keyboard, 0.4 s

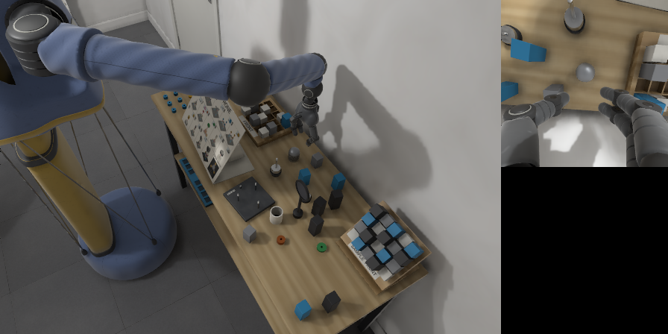R 224 1173 1060, -1 100 1, -51 -1 86, 52, tips 0 -38 176, 15 37 178, -15 36 178. Base. Camera 1296, 0 79 61, 100 0 0

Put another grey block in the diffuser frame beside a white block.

> d51 f22 s46 q1 x1
